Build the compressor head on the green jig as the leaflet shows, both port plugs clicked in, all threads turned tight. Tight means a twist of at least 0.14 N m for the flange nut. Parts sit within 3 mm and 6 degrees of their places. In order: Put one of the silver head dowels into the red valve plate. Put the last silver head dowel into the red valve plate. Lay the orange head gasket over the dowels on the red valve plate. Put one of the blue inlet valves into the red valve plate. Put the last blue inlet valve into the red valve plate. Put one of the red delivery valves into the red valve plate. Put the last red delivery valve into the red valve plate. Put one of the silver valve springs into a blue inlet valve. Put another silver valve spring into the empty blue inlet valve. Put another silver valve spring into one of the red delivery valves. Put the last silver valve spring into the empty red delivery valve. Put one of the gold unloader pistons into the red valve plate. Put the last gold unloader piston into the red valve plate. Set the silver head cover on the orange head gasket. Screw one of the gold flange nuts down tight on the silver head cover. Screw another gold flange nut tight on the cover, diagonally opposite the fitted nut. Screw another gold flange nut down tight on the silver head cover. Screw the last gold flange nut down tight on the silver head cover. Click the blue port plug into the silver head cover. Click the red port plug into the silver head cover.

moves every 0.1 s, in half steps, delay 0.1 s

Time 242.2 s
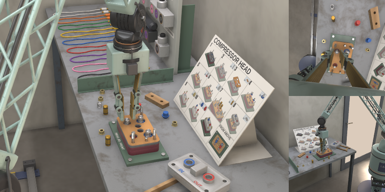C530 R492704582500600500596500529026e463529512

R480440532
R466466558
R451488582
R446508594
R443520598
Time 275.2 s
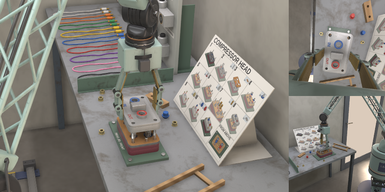C530 R501701574500600500596500529104e467526506

R500504500
R500504500
R500504498
R500502498
R500504500
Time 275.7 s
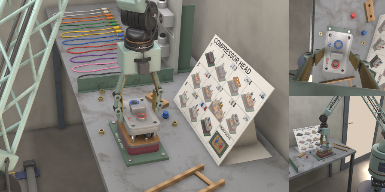C530 R501704574501600500596499529104e468528507

R500504500
R500504500
R500504500
R500502500
R500504500
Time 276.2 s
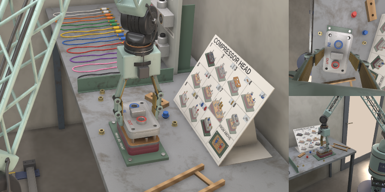C530 R501707574501600500596499529104e469529509

R500504498
R500504500
R500504500
R500504500
R500504500
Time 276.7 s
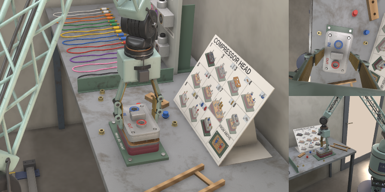C530 R501711574501600500596499529104e470531511

R498502500
R498502500
R500502498
hold
hold
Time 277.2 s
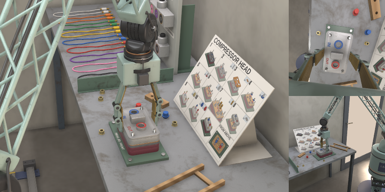C530 R501713574500600500596500529104e470532512

R498496500
hold
hold
R500494500
R500500500500500500512
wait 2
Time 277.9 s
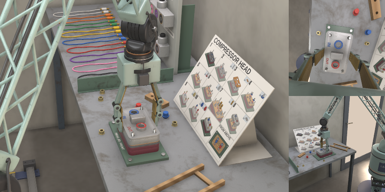C530 R501713574500600500596500529116e470532512

hold
R500496500
R500482500
R500464500
R500440500
R498426502500498500500
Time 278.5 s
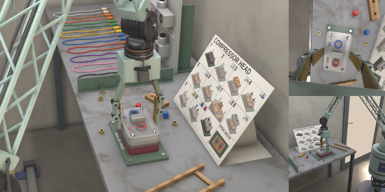C530 R501708574500600500596500529116e468529508

R489430509498494500500
R473448523498484500460
R448468542498468500460
R428482557500456500460
R419496566500450500460
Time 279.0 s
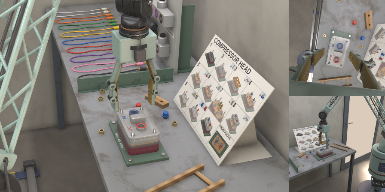C530 R494693580501600500590499545097e459524505

R420506572500448500460
R424512577500448502461
R429518582500448502500
R440522587501448504500
R448524590503448504500
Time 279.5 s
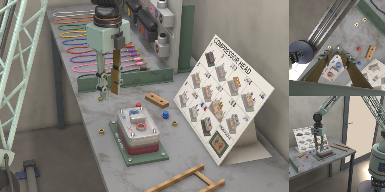C530 R474696599502600498560500580037e450531519

R461528596504448502500
R471532599504448502500
R481534604504448502500
R491538600504450502500
R496542592504452502500
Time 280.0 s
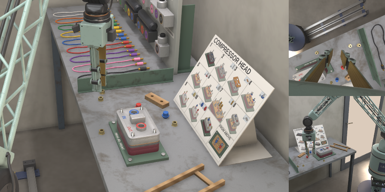C530 R466703624501600498516502599037e447548536

R500544579506458501500
R503546559506470501500
R501540536506482501500
R504534519504492501500
R501522504
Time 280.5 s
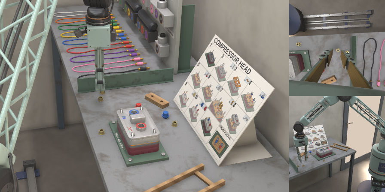C530 R465714640500600498488502599037e447561547

hold
R502502500
hold
hold
hold
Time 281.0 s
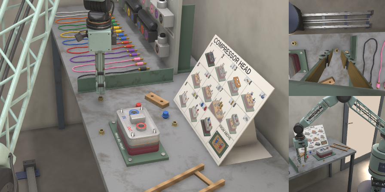C530 R465716640500600500488500599037e448561547

hold
hold
R500510498
R500520498500502500500
R500536500
R500542500502502500500
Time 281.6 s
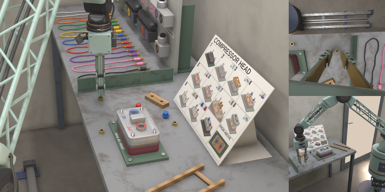C530 R465719640500600500488500599037e448563548

R500538500
R500524500
R500510502
hold
hold
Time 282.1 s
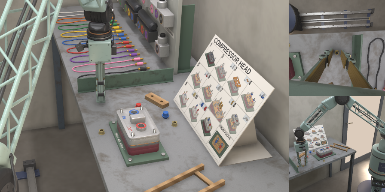C530 R465725640500600500489500599037e448566550

R500500500500500500477
hold
hold
hold
hold
hold
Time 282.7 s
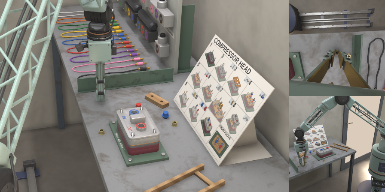C530 R465725640500600500489500599017e448566550

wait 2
R500482498
R503462494500498500500
R509434479500484500500
R517420460500470500500
R527422435498464500500
R535434418498462500500
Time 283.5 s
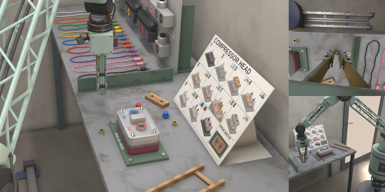C530 R468711634500600501475499597017e449552540

R540452406498460500500
R543460399496460501500
R542470396496460499500
R544478395496460499500
R542480396496462499500
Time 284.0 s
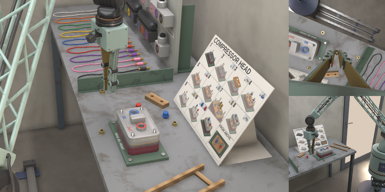C530 R478701610500600502443498582017e454535522

R540488406494466499500
R534498422494474499500
R526506441494482499500
R517516464496490499500
R506520485496496499500
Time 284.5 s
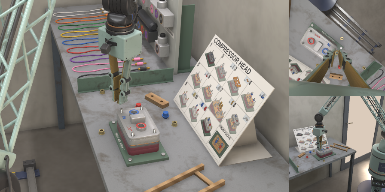C530 R487699589500600502425499566017e459528512

hold
R500504500
hold
hold
hold
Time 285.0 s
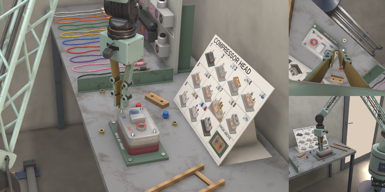C530 R487701588500600500424500565017e459529513

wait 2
R500504500
R500506500
R500510500
R500512500
R500514500
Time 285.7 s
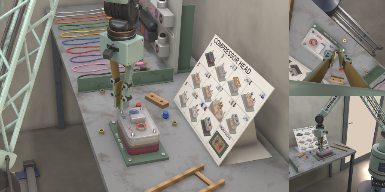C530 R487702588500600500424500565017e460530514

R500512500
hold
R500502500
hold
hold
R500502500500534500500
